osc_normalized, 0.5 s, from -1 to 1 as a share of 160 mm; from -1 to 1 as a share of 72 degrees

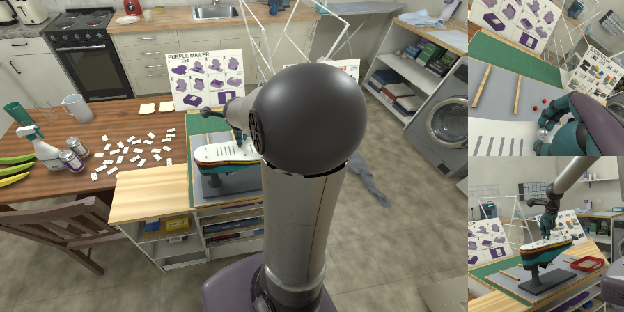R 522 -65 230, -2 0 -100, 84 -54 -2, 21, tips 15 29 125, 24 65 125, 6 64 125, -10 41 65, -21 40 59. Base. Camera 15 129 770, 62 -20 -76, -31 -95 0

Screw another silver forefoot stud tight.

[-0.003, -0.004, -0.004, -0.001, 0.001, 0.375, 0.57, 0.000, 0.000, 0.000, 0.000, 0.000, 0.000, 0.000, 0.000, 0.000, 0.000, 0.000, 0.000, -0.003, -0.007, 0.004, 0.000, 0.000, 0.000]
